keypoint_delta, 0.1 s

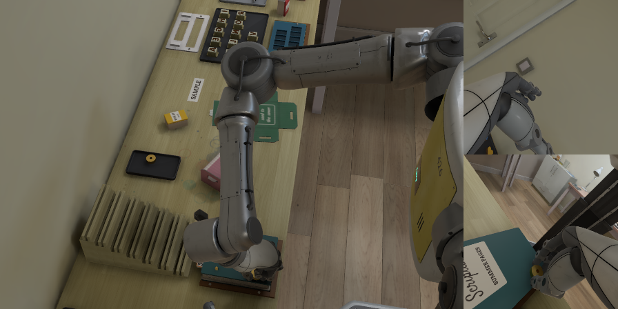R 66 1127 629, 0 100 0, 96 0 27, 14, tips 16 35 134, 27 66 135, 6 63 134, -11 46 60. L -67 806 351, -67 -12 73, 74 2 68, 104, tips 9 10 133, 25 -112 135, 6 -113 135, -11 -113 131. Base. Camera 1176, 1 76 65, 100 -1 0

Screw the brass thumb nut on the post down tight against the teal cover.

R500501501513499504487499497t500515495i498492498m500494498r500500500 L500500500500500499500500499t500500500 B500500500
